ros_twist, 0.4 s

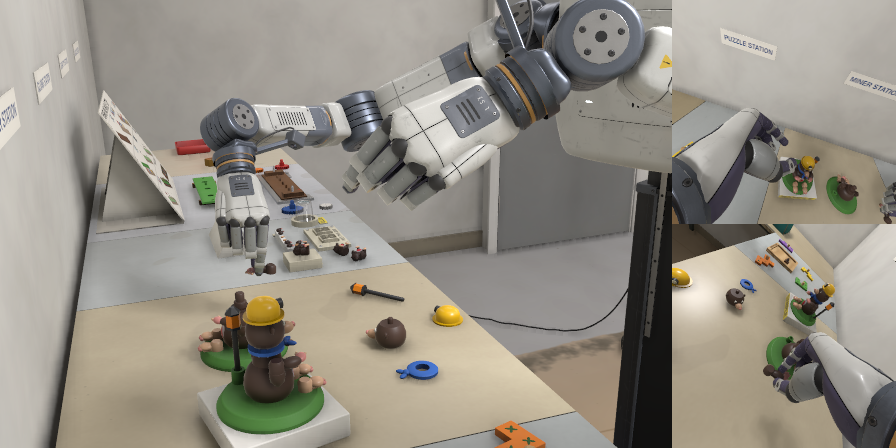R 582 -312 91, 1 -1 -100, 38 93 0, 1, tips 15 35 124, 16 58 126, 6 44 67, -10 42 59, -22 40 54. L 669 72 310, 14 -75 -64, -98 -18 0, 11, tips 15 -28 125, 15 -66 125, 6 -44 74, -10 -40 66, -22 -39 59. Base. Camera 1062 562 470, -56 -77 -31, -80 60 -4

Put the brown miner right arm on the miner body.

right_twist: {linear: {x: 0.138, y: 0.070, z: -0.001}, angular: {x: -0.02, y: -0.07, z: -0.28}}
right_gripper: {position: 0.000}
right_thumb: {thumb_x: 0.000, thumb_y: 0.003, thumb_z: 0.000}
right_index: {index_x: 0.000, index_y: -0.003, index_z: -0.001}
right_middle: {middle_x: 0.000, middle_y: 0.003, middle_z: -0.006}
right_ring: {ring_x: 0.002, ring_y: 0.001, ring_z: -0.004}
right_little: {little_x: -0.001, little_y: 0.003, little_z: -0.005}
left_twist: {linear: {x: 0.000, y: 0.000, z: 0.000}, angular: {x: 0.00, y: 0.00, z: 0.00}}
left_gripper: {position: 0.011}
left_thumb: {thumb_x: 0.000, thumb_y: 0.000, thumb_z: 0.000}
left_index: {index_x: 0.000, index_y: 0.000, index_z: 0.000}
left_middle: {middle_x: 0.000, middle_y: 0.000, middle_z: 0.000}
left_ring: {ring_x: 0.000, ring_y: 0.000, ring_z: 0.000}
left_little: {little_x: 0.000, little_y: 0.000, little_z: 0.000}
cmd_vel: {linear: {x: 0.000, y: 0.000}, angular: {z: 0.000}}
